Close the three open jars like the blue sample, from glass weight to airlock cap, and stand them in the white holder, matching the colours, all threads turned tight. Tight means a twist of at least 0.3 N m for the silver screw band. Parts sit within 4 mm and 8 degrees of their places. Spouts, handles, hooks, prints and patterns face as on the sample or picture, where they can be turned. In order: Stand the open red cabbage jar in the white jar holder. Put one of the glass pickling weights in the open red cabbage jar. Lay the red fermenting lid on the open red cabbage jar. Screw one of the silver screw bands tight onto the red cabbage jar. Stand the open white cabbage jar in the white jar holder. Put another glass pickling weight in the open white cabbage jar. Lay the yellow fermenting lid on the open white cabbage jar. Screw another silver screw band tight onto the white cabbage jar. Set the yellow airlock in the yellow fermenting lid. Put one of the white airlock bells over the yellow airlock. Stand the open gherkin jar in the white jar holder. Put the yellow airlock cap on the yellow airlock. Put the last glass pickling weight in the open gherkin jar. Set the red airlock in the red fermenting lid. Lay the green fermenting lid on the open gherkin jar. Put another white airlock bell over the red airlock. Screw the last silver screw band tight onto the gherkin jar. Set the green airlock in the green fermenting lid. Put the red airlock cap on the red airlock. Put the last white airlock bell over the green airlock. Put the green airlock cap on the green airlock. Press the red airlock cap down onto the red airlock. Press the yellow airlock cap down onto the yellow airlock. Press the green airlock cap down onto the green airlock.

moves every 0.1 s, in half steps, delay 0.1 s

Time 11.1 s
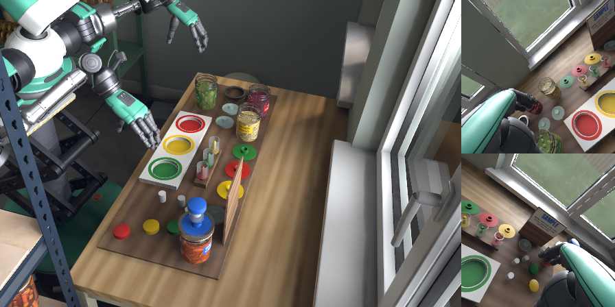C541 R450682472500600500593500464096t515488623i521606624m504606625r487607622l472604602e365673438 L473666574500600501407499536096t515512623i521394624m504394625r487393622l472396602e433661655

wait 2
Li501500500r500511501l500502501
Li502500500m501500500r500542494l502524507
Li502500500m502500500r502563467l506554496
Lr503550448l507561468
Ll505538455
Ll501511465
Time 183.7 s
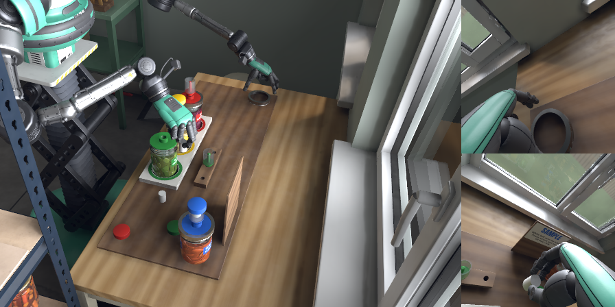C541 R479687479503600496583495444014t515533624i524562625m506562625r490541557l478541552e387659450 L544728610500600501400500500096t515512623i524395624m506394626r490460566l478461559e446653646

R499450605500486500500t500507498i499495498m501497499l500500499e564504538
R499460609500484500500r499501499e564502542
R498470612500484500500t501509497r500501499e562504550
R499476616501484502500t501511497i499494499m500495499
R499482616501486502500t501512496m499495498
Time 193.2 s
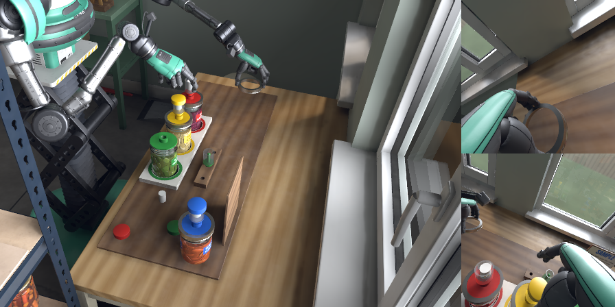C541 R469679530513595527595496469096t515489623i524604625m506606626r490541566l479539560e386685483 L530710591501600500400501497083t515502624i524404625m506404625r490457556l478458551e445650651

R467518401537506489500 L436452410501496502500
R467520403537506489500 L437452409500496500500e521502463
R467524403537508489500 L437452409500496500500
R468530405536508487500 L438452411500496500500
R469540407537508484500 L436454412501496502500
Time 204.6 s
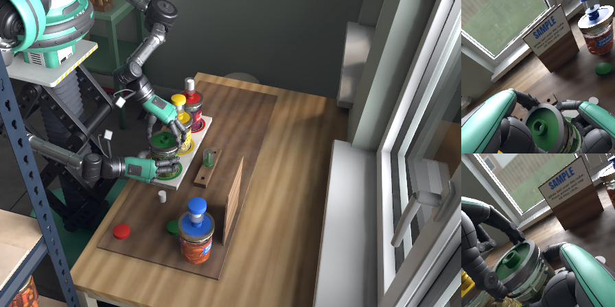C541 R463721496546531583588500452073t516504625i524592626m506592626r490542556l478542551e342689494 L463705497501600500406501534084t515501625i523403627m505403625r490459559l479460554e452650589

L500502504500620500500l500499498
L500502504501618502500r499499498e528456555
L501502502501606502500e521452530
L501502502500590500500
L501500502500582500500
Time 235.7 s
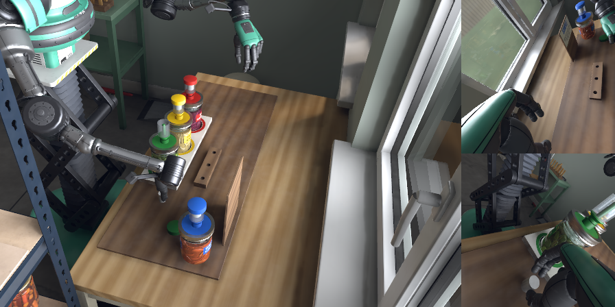C541 R464731467498600504473495596025t515527624i523567625m506568625r490540565l478539559e399661458 L521675564500600500450500586038t515480624i524427625m506427625r490460566l479461560e450656634

Rt500501500i500498500m501498500
Rt500504501i501493501m500494501
Ri500494501m500495501
Rt500505499i500498499m500498499r500500499l501500499
Rt501511497i499496498m500495498r500500497l501500497
Rt501514495i499493497m500494497
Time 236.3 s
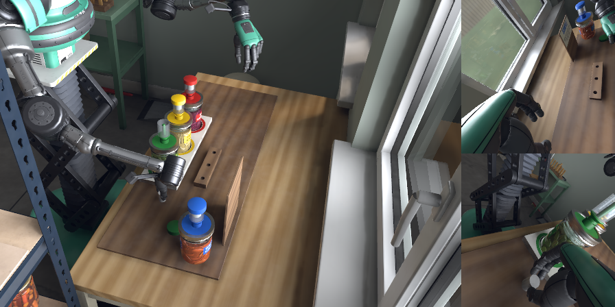C541 R464731467498600504473495596018t515531624i524563625m506563625r490540566l479539559e399661458 L521675564500600500450500586038t515480624i524427625m506427625r490460566l479461560e450656634

R500498500t501512496r500500497l501500497
R500488500t501509498m500497499r500500497l501500498
R500474500t501506499m499498500l501500498
R500450500500502500500i499494499r500500497l500500498
R499428503502506499500l500500498
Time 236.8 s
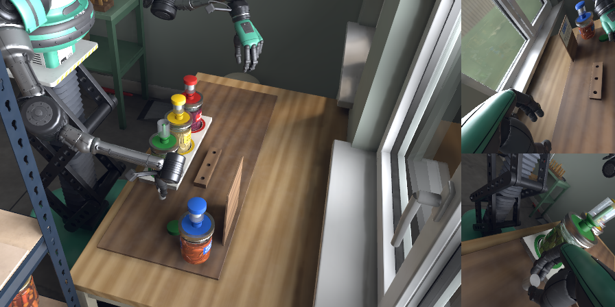C541 R464729467498600504473495596015t515532624i524563625m506561624r490540562l479539555e399661457 L521675564500600500450500586038t515480624i524427625m506427625r490460566l479461560e450656634

R500406504502508499500t502509498i499494499m500497499r500501497l500500498e474476465
R499398507501510502500e477472466
R499392509501512502500t502511497i499492498m500496499r500501498l500501498e481472471
R499392513501514502500t502512496i498491497r500501498e484476477
R500392520500512500500t502513496m500496498e487476479
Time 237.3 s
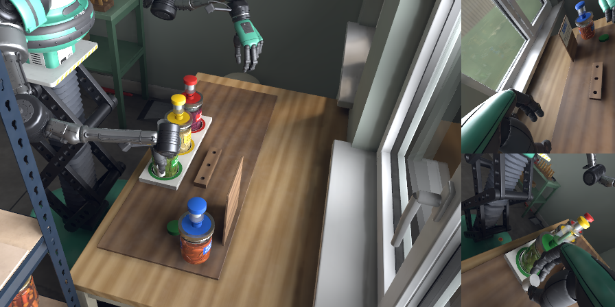C541 R464703469498600505481495598014t515532624i524563626m506560624r490541558l479540552e393655450 L521675564500600500450500586038t515480624i524427625m506427625r490460566l479461560e450656634

R499396529500512500500r500501499l500501499e491478484
R498404542500512500500r499501499e495482489
R497412555503512501500e499486494
R495436576503512501500 L500500500
R496458588500512500500
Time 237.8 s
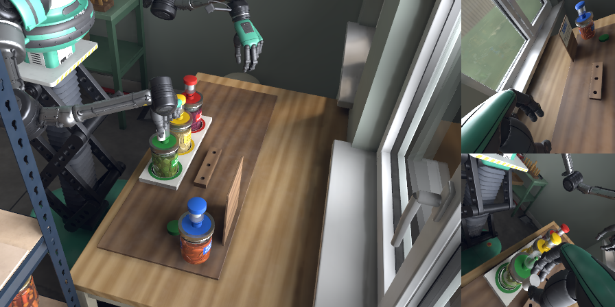C541 R464679479499600505492495600013t515533624i523563626m506560624r490542556l478541551e391650446 L521675564500600500450500586038t515480624i524427625m506427625r490460566l479461560e450656634

R494484589500510500500
R495502576t501510497i499492497m500498499r500501500
R497516549503504501500t501509498i499493498
R499520524t501508498m500498500
R499516507
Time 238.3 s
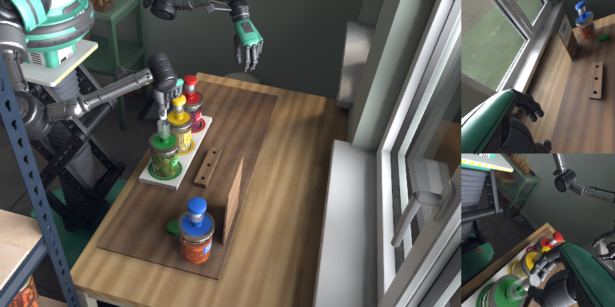C541 R464678497499600504498496600014t515532624i524563625m506560624r490543556l478541551e392653448 L521675564500600500450500587038t515480624i524427625m506427625r490460566l479461560e450656634

hold
hold
hold
R502504495
R505512491
R503520492
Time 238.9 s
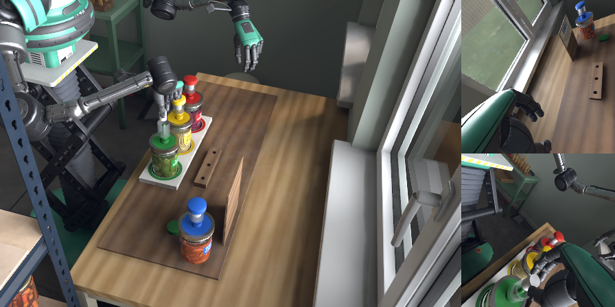C541 R463679497499600505498495600014t515532624i524563625m506560625r490543556l478541551e392654448 L521675564500600500450500586038t515480624i524427625m506427625r490460566l479461560e450656634

R501526497
R500524500
R500520500
R500512500
hold
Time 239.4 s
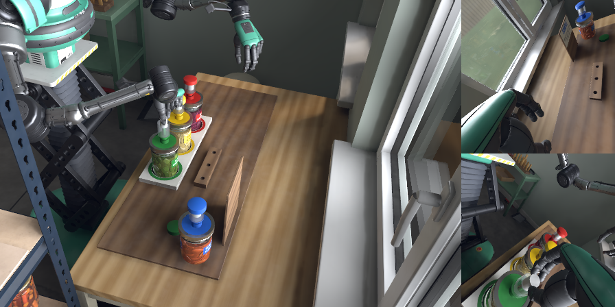C541 R464685496498600505498495600014t515532624i524563625m506560625r490543556l478541551e391655449 L521675564500600500450500586038t515480624i524427625m506427625r490460566l479461560e450656634

hold
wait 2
R498496501t501506499i499495499m500498499
Rt500502500i500498500m500499500
Rt500499500i500501500m500501500
R500498500m500502500
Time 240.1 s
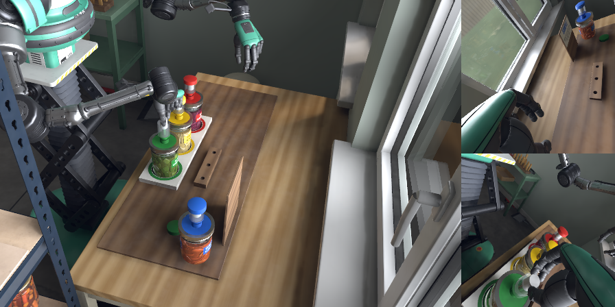C541 R464685496499600505498495600015t514531625i524563626m506560625r490543556l478541551e391655449 L521675564500600500450500586038t515480624i524427625m506427625r490460566l479461560e450656634

R500490500t500499500i500502500m500502500
R500478496500502500500t500498500i500503500m500503500
R503470481499504498500t500494500i500506500m500506500r500499501l500499501
R509472464500508500500t501489500i500510500m500511501r500498504l501498503
R513490438500516500500t501485500i500514500m500515501r500499503l501499505
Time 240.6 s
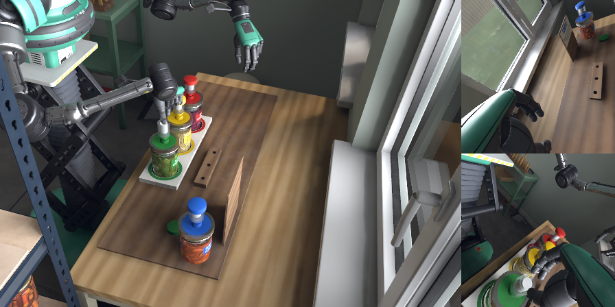C541 R464682495499600505499495600020t514529625i524566626m506563625r490543556l478541551e391654448 L521675564500600500450500586038t515480624i524427625m506427625r490460566l479461560e450656634

R519512418500524500500m500512500r500499506l500499503
R521534406498528501500r500499505l500500502
R520544404498530501500m500503500r500499505l500500502
R521550406498534501500r500500502e477494488
R520554409497534499500r500500502l501500502
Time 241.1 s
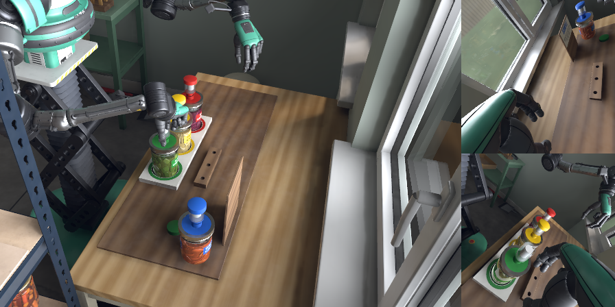C541 R469685475499600504520496598052t515514625i524581626m506580625r490540564l478539556e387652445 L521675564500600500450500586038t515480624i524427625m506427625r490460566l479461560e450656634

R519560412497534499500
R519566416499532498500l500500502
R518570420500532500500l500500502
R517578428498534501500
R515586437497534499500
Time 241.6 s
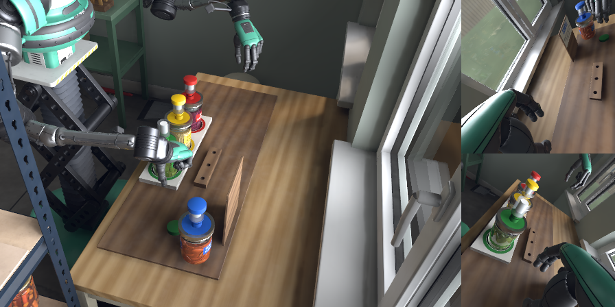C541 R473699455501600504545496589053t515513625i524581626m506581626r490540566l478539558e384653445 L521675564500600500450500586038t515480624i524427625m506427625r490460566l479461560e450656634

R511592450497532499500
R509590464497526499500
R507582480498520501500
R503560492499512498500
R501540497
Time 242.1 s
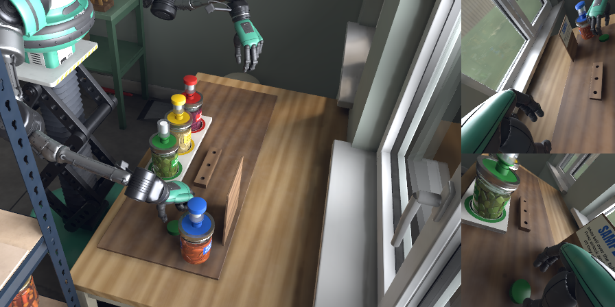C541 R476723441501600503568497573053t515513625i524581626m506581626r490540566l478539560e387659449 L521675564500600500450500586038t515480624i524427625m506427625r490460566l479461560e450656634

R500518500
R500504500498500501500
hold
hold
hold
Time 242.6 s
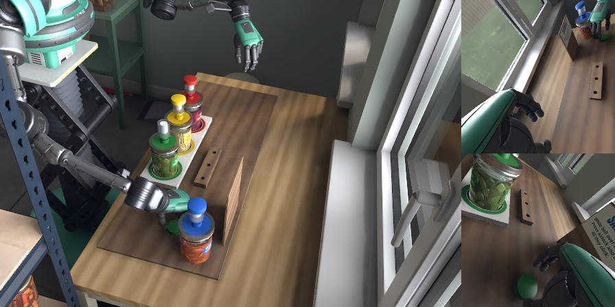C541 R476728440501600502569498572053t515513625i524581626m506581626r490540566l478539560e388660451 L521675564500600500450500586038t515480624i524427625m506427625r490460566l479461560e450656634

hold
R502506499
R502514499
R503524501
R503532501
R500528500
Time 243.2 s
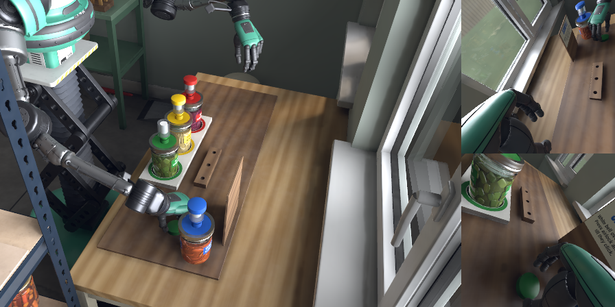C541 R477732440501600502569498572053t515513625i524581626m506581626r490540566l478539560e389661452 L521675564500600500450500586038t515480624i524427625m506427625r490460566l479461560e450656634

R500520500
hold
R500502500
R500500500
hold
Rt500503500i500497500m500497500 Lt500498500i500503500m500503500
R500498500t500508500i500492500m500491500 Lt500495500i500505500m500505500
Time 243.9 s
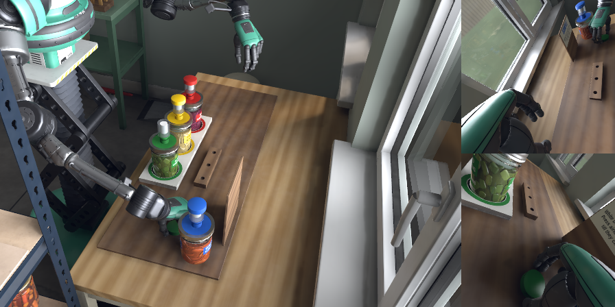C541 R477735440501600502569498572053t515513625i524581626m506581626r490540566l478539560e391662454 L521675564500600500450500586038t515480624i524427625m506427625r490460566l479461560e450656634

Rt500512500i500488500m500488500 Li500505500m500505500
Rt500504500i500495500m500499500 Lt500496500i500505500m500505500
R500500500t500505499i500498499m500499499r500500499l501500499 Lt500496500i500505500m500505500
Rt501514497i499495498m500495497r500500497l501500497 Li500505500m500505500
Rt502520495i499491498m500491497 Lt500496500i500505500m500505500
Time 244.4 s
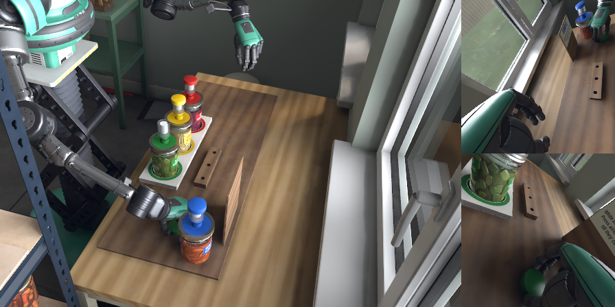C541 R477735440501600502569498572040t515519625i524574626m506574625r490540566l479539559e391662454 L521675564500600500450500586024t515473624i524435626m506435625r490460566l479461560e450656634

R500500500i499490498r500500497l501500497 Lt500496500i500506500m500505500
R500498500t501519496i499488498m500490498r500500497l501500498 Lt500496500i500506500m500505500
R500488500l500500498 Lt500496500i500505500m500505500
R498472501r500500497l500500498 Lt500496500
R497446503500494500500 Lt500496500
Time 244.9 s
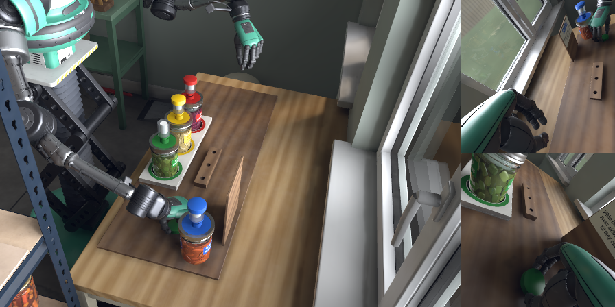C541 R477734440501600502569498572038t515520624i524573625m506572625r490540561l479540555e391662454 L521675564500600500450500586010t515468624i524443626m506443625r490460566l479461560e450656634

R498422505500488500500t502520495r500501497l500501498e482474473 Lt500496500
R497402512502480499500e487466471 Lt500499499i500501499m500501499
R494392522502474499500 Lt500493498i499504498m500504498r500500499l500500498
R493392534500468500500r500501498l500501498 Lt500499500i500501500m500501500r500500501l500500499
R490396543501468502500 Lt501493498i499503499m500503499r500500499l500500499
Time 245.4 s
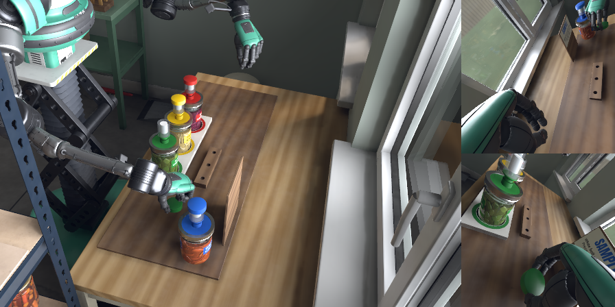C541 R476715442502600502560497580037t515520624i524573625m506572625r490541558l479540553e387656447 L521675564500600500450500586003t515463623i523446625m506445624r490460565l479461560e450656634

R487404557501468502500 Lt501488496i499506498m500505498r500500497l500500497
R483412568501468502500r499502499 Lt502484494i499507497m499507496l501500497
R481424582501468502500 Lt501491497i499504498m500504498r500500497l501499497
R478436592503468501500 Lt499506502i501496501m500495502r500500502l500500502
R477450599502468499500 Lr500500502l500501503
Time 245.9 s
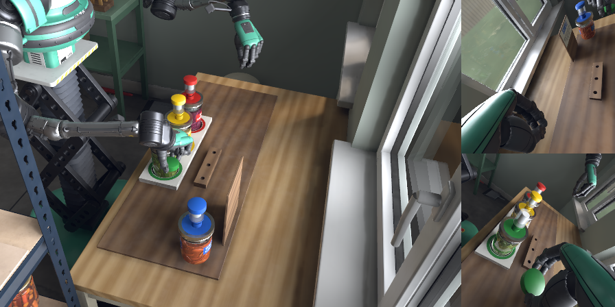C541 R472690460500600502533498595037t515520624i524573625m506572625r490543556l478541551e386651445 L521675564500600500450500587000t516456622i523447624m506449623r490460562l479460556e450656634

R475458604502468499500e510500502 Lr500500502
R474466607501468502500e516502506 Li500499501r500500502l500500502
R476472606501470502500e523506512 Lt500501501
R478482601503474501500
R478494587503482501500
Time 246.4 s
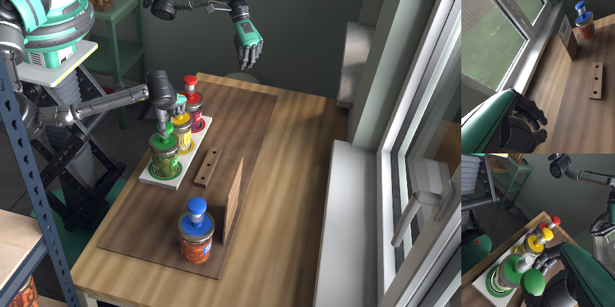C541 R466681486499600502506498600037t515520624i524573625m506572625r490543556l478541551e389651446 L521675564500600500450500586003t515462624i524444626m506444625r490460566l478461560e450656634

R485508561500488500500
R492516532
R498512512
R499506503503500501500
R500500500
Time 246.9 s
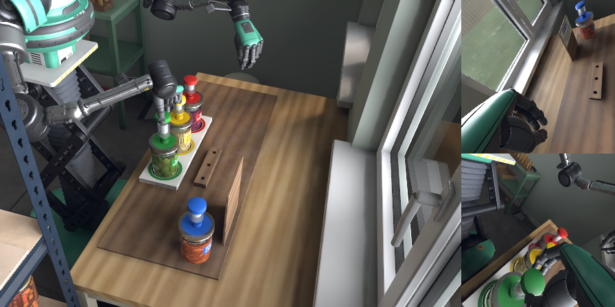C541 R463683497499600502499498600037t515520624i524573625m506572625r490543556l478541551e391654448 L521675564500600500450500587003t515462625i524444626m506444625r490460566l478461560e450656634

hold
hold
hold
R501504497
R502510495
R502516495
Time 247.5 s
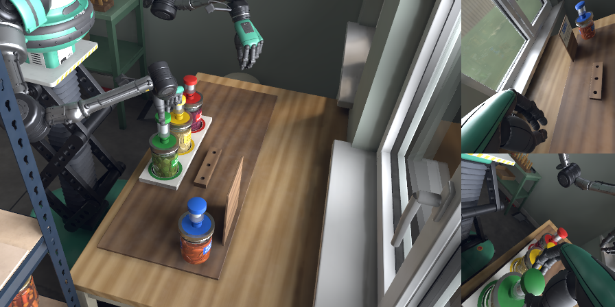C541 R464684497499600503498497600037t515520624i524573625m506572625r490543556l478541551e391654449 L521675564500600500450500586003t515462625i524444626m506444625r490460566l478461560e450656634

R501520497
R500520500
R498516501
hold
hold
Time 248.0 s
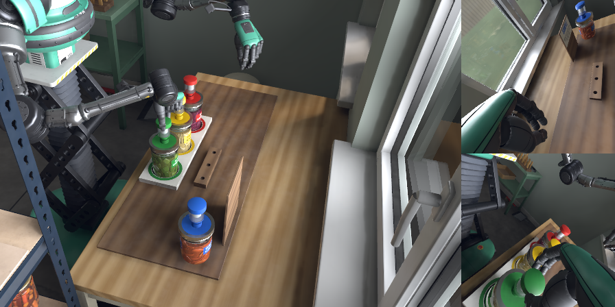C541 R464688496499600503498497600037t515520624i524573625m506572625r490543556l478541551e391656449 L521675564500600500450500586003t515462625i524444626m506444625r490460566l478461560e450656634

hold
Rt501510498i499494499m500495499 L496490500
Rt500499500i500499500m500499500 L486480497
Ri500501500m500501500 L463476494
R499500498t500499500i500502500m500502500 L438480492
R499490498t500499500i500503500m500503500 L413490489
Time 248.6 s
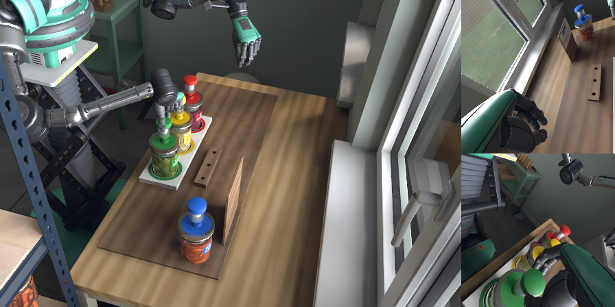C541 R464688496499600503498497600040t515518624i524574626m506573625r490543556l478541551e391656449 L518672563500600500450500586003t515462625i524444626m506444625r490460566l478461560e450656635

R502472499t500498500i500503500m500503500 L399500487
R516452497t500492500i500507500m500508500r500499504l500500502 L393510484
R535440491497500499500t500488500i500512500m500513500l500499503 L394516486
R566442483t500484500i499516500m500516500r500498507l501498506 L399524487
R592452476m500512500 L406532488
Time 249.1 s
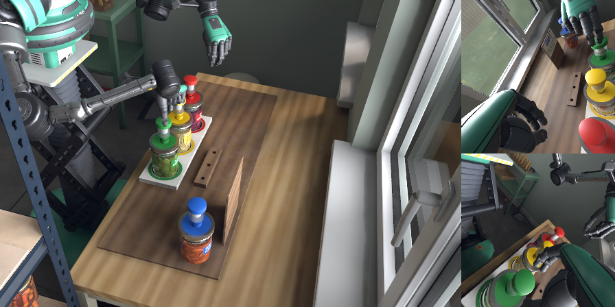C541 R466681496499600503498497600052t515513624i524581626m506580626r490542558l478541552e395653450 L496672560501600500450500586003t515462625i524444626m506444625r490460566l478461560e441662644

R610466473498500501500r500501503l500500503 L431544490
R614476471496500500500r500500502l500500502 L456550495
R607488472r500500502 L481546497
R594502475495500498500 L493536499
R562516482r500499501l501500501 L498530501
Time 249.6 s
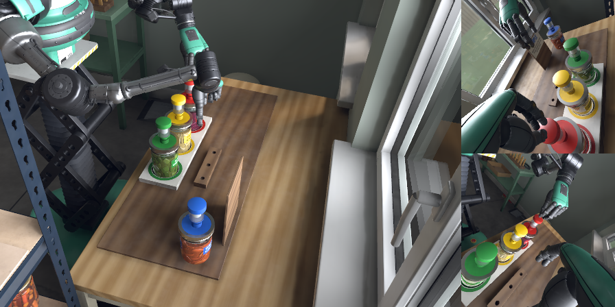C541 R493671488498600501499499600080t515499624i523594626m506594626r490541565l478539558e418641463 L478682558500600500450500586003t515462625i524444626m506444625r490460566l478461560e433667649

R533522490r500499501 L498528501
R513518495 L498536501
Rl500500501 L501542502
L503542501t501501500
hold
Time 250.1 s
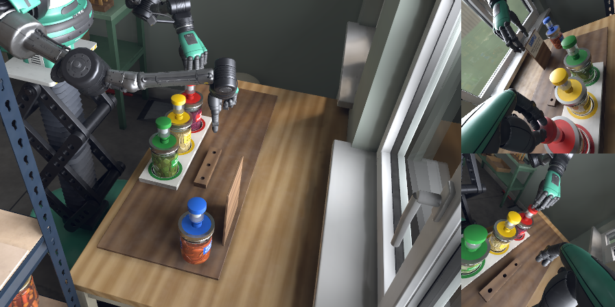C541 R501674486499600500499500600080t515499624i523594626m506594626r490540566l479539559e425635471 L477685558501600499450502586003t514461624i524444626m506444625r490460566l478461560e431668650

Lt502501500
Li500499500
Lt502500501
Lt502497499i500501499m500502499
R508504499 Lt502489497i499505498m500505498r500499498l500500498
R513504499 Lt503482494i498510497m500509496r500500497l501500497
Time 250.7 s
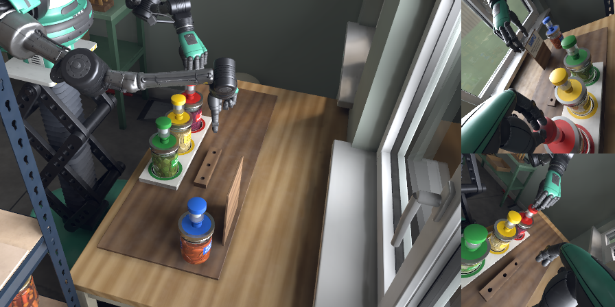C541 R501674486500600500499500600080t515499624i523594626m506594626r490540566l479539560e425635471 L477685558501600499450502586003t514462623i524444625m506445625r490460566l478461560e432668650

R513504499 Lt504476490i497513495m499510495r500500497
Lt504480491i498509496m499506496r500500497l501499497
Lt503485494i499505498m500504498r500500497
Lt503489496i500503499m500503499r500500497l500500498
Lr500500497l500500498
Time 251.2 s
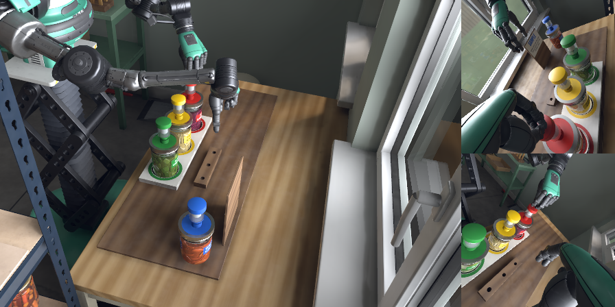C541 R502675486500600499499501600080t515499624i523594626m506594626r490540566l479539560e426634472 L477685558501600499450501586000t514455621i522451623m506449623r490460561l479460555e431668650

Lt502491497l500500498
Lt502492498i499501500m500503499r500499497l500499498
Lt502493498l500499498
L504540498m500502499
Lt502494498i500501500r499499499l500499499
L504542498l500499499
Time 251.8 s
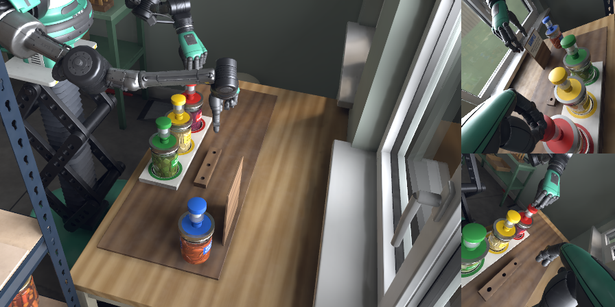C541 R501675486500600499499500600080t515499624i523594626m506594626r490540566l479539560e426634472 L477685558501600499450502586000t514456621i522450623m505449623r490459557l478459552e431668650

Lt503493498r500499499
Lt503490497i500502499m500503498r500498499
Lt503489496m500504498
Li499503499
Lt503487495i499504499m500505498
L504542498t503486495
L504540498
L504530498t503488496i499503499
L504516498t503490496i499502499m500503498
L503490497t502493498i500501500m500502499
